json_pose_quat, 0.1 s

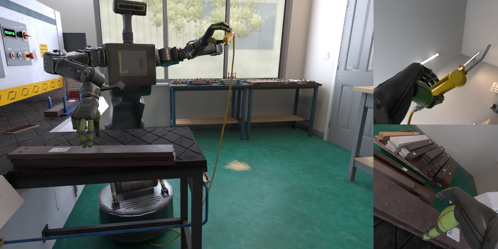R 675 -294 97, -1 0 -100, 91 -41 -1, 96, tips 15 -9 124, 24 102 126, 7 102 125, -10 40 66, -21 39 60. L 528 348 469, 73 68 -9, -34 24 -91, 30, tips 14 -20 125, 20 -65 126, 3 -65 125, -12 -65 122, -27 -61 109. Base. Camera 1539 -355 359, -87 42 -26, 44 90 0
{"right": {"position": [0.675, -0.294, 0.097], "rotation": [0.002, -0.839, -0.544, 0.003], "gripper": 0.096, "thumb": [0.015, -0.009, 0.124], "index": [0.024, 0.102, 0.126], "middle": [0.007, 0.102, 0.125], "ring": [-0.010, 0.040, 0.066], "little": [-0.021, 0.039, 0.060]}, "left": {"position": [0.528, 0.348, 0.469], "rotation": [0.660, -0.601, 0.430, -0.135], "gripper": 0.030, "thumb": [0.014, -0.020, 0.125], "index": [0.020, -0.065, 0.126], "middle": [0.003, -0.065, 0.125], "ring": [-0.012, -0.065, 0.122], "little": [-0.027, -0.061, 0.109]}, "base": [0.000, 0.000, 0.000]}

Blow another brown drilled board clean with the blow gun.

{"right": {"position": [0.673, -0.294, 0.076], "gripper": 0.095, "thumb": [0.015, -0.009, 0.125], "middle": [0.006, 0.102, 0.125], "ring": [-0.010, 0.040, 0.065], "little": [-0.022, 0.039, 0.059]}, "left": {"position": [0.528, 0.348, 0.470], "gripper": 0.015, "thumb": [0.014, -0.034, 0.122], "index": [0.020, -0.060, 0.125], "middle": [0.004, -0.064, 0.125], "ring": [-0.011, -0.062, 0.121]}}
